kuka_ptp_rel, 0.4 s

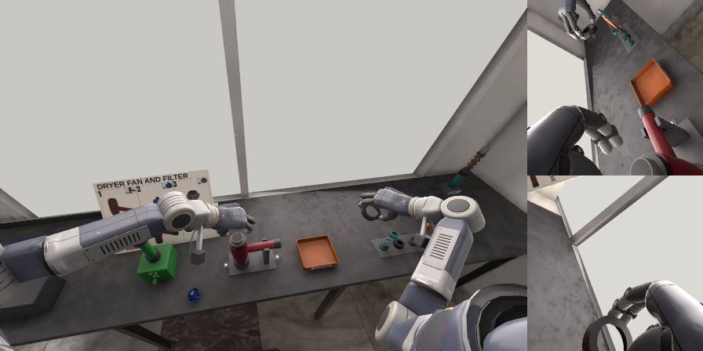R joints 55 27 -6 83 54 -91 -84, 476 -437 242, 35 -3 -94, 72 65 25, 52, tips 16 15 124, 24 81 125, 6 81 125, -10 43 56, -22 42 51. L joints 40 73 -102 99 74 -39 -28, 465 23 243, 26 -1 -97, -12 99 -4, 50, tips 15 -14 125, 23 -79 125, 6 -80 125, -10 -40 66, -21 -39 59. Torso joints 706. Base. Camera 115 -13 811, 71 -10 -69, -14 -99 0

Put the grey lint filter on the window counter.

R: GRIP(37.0)
L: PTP_REL {A1 0.13, A2 -2.91, A3 -2.03, A4 -2.45, A5 -1.37, A6 2.04, A7 -2.22}
L: GRIP(50.0)
